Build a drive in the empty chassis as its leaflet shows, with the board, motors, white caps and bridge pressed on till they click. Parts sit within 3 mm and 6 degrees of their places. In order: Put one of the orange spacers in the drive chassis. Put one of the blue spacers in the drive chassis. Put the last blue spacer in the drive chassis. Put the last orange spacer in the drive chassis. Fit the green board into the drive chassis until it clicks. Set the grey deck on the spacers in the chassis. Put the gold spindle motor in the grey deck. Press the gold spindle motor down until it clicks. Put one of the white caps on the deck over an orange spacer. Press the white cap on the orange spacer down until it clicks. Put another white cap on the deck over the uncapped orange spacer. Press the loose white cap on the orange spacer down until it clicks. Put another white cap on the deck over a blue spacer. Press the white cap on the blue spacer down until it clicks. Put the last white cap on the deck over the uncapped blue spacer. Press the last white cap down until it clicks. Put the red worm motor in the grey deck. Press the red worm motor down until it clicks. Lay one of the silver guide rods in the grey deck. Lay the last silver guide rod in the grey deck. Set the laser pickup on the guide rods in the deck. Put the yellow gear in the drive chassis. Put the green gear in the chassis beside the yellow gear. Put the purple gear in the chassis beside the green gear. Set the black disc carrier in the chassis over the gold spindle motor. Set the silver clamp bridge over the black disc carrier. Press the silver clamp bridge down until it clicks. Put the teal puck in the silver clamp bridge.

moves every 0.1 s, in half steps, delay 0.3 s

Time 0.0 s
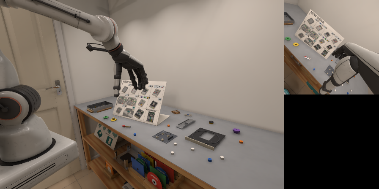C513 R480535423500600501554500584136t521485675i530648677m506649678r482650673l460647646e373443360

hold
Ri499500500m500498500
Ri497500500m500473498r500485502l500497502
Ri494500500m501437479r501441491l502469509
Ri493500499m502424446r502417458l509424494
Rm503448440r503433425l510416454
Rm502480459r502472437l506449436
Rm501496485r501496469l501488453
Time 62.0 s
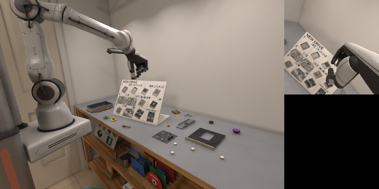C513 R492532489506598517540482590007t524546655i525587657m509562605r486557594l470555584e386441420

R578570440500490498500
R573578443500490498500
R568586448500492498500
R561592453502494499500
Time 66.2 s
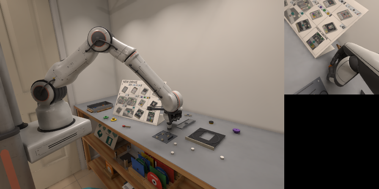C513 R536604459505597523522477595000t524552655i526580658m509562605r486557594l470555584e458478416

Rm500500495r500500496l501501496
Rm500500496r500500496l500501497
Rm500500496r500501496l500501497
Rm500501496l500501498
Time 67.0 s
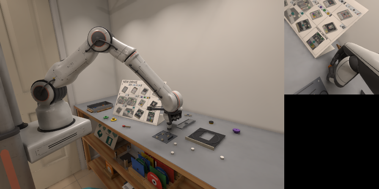C513 R536604459505597523522477595000t524551654i526580657m509563595r486558585l470557577e458478416

R495426503
R490404508500502500500r500501499
R482388514500504500500
R475384521500504500500
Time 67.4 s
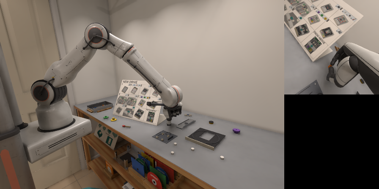C513 R536598459505597523522477595000t524551654i526580657m509563594r486558584l469558576e455474416

R469388528500506502500
R461392536500508502500
R453396542500510502500
R445402549501512502500
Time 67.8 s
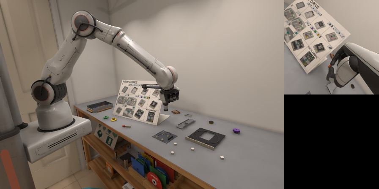C513 R532573463506597523524476594000t524551654i526580657m509563594r486559584l469558576e442461418

R441410552502514500500
R435418559500514500500
R430424563500514500500
R424432568500516502500
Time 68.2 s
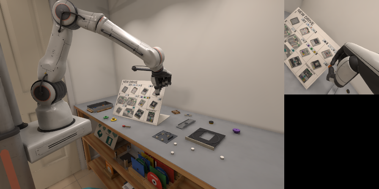C513 R522551472507597522533477592000t524551654i526580657m509563594r486559584l469558576e423449421

R421440572501518502500
R421452572502518500500
R422458570502516500500
R427468565500516500500
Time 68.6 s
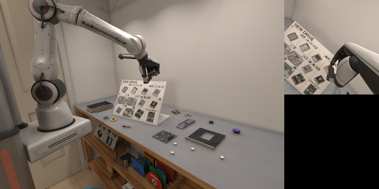C513 R506536486510597520544477587000t524551654i526580657m509563594r486559584l469558576e400442423

R437476559500516500500
R445482551502512500500
R451486544502510500500
R456490539502510500500
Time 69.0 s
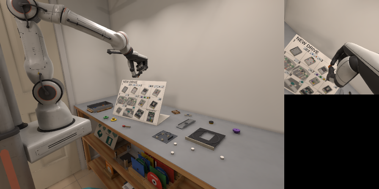C513 R492529499512597519554477581000t524551654i526580657m509563594r486559584l469558576e381441418

R461494536501510502500
R464496532501508502500
R466496529500508500500
R469496528500506500500
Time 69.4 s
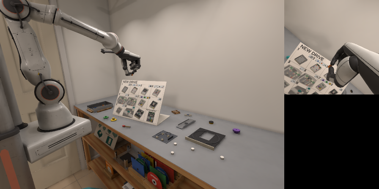C513 R480526509514597518562477575000t524551654i526580657m509563594r486559584l469558576e375442413

R471498528502506500500
R471502526502506500500
R469502526500506502500
R469500526500508502500
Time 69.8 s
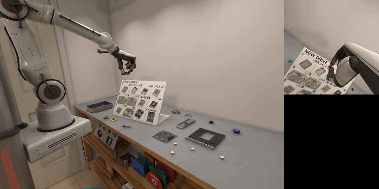C513 R473526515515597517566478572000t524551654i526580657m509563594r486559584l469558576e374443409

R471502528500508500500
R468504531500506500500
R464506532502508500500
R461508536502510500500
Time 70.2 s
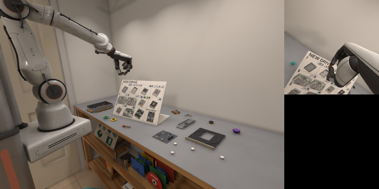C513 R467526521515598516570478568000t524551654i526580657m509563594r486559584l469558576e375443407

R456510539500510500500
R447516549500512502500
R437524557500514502500
R429534565500516500500
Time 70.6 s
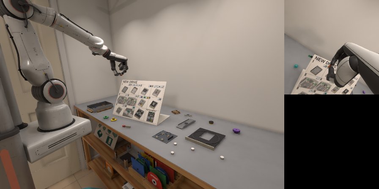C513 R459528528516598515574478563000t524551654i526580657m509563594r486559584l469558576e378442407

R424540570500518500500
R424552570502518500500
R424560568501518502500
R429570565500516502500
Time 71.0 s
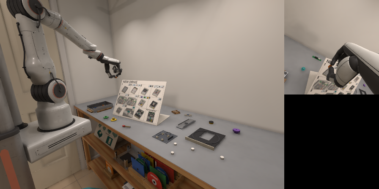C513 R445534541518598512581478554000t524551654i526580657m509563594r486559584l469558576e385441415

R434576561500514502500
R440586554500514500500
R445592549502512500500
R453598540502510500500
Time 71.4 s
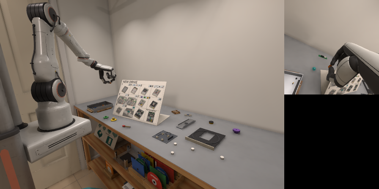C513 R429547555520598509588478543000t524551654i526580657m509563594r486559584l469558576e387443436

R462604532501508502500
R471608526501506502500
R479608520501504502500
R485596511502502500500
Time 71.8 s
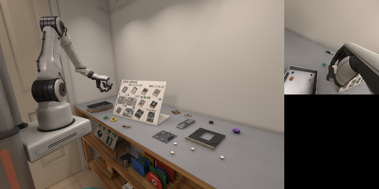C513 R417568565521597507591478534000t524551654i526580657m509563594r486559584l469558576e383450459

R493578504502502500500
R498556500
R500538498
R500518498
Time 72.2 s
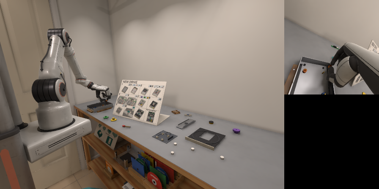C513 R413590570521598507593478531000t524551654i526580657m509563594r486559584l469558576e379461476

hold
hold
hold
hold
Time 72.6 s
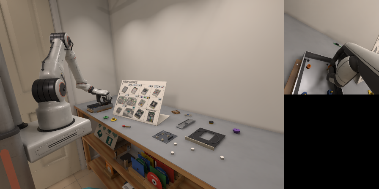C513 R413598570521598507593478530000t524551654i526580657m509563594r486559584l469558576e379466482

hold
R501498496
R503498495
hold
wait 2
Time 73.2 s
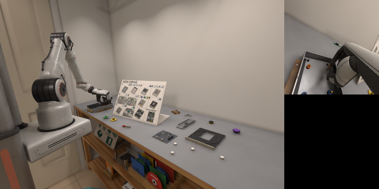C513 R413598570521598507593478530000t524551654i526580657m509563594r486559584l469558576e379466481

hold
R500500498500500502500
R500502498
R500504498500500502500
R500506498
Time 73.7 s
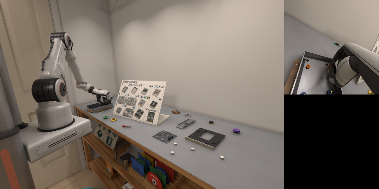C513 R413598570521598507593478530000t524551654i526580657m509563594r486559584l469558576e379466481

R500506498
R500506498
R500506498
R501504496
